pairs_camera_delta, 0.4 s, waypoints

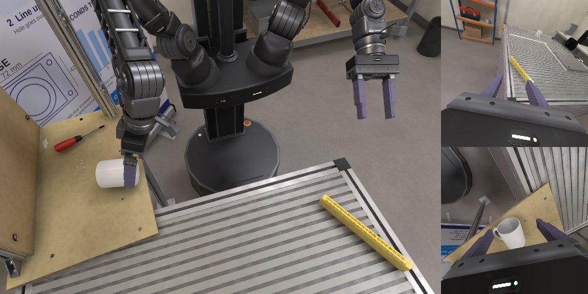R -219 44 675, -28 65 71, -3 73 -68, 110. L 386 -83 648, 2 99 -10, -100 2 -4, 60. Camera 1581, -5 -58 -82

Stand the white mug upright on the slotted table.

R: position x=-21 y=-4 z=+12 rotation rx=+13.9 ry=-21.5 rz=+8.9 | L: position x=+1 y=+0 z=+0
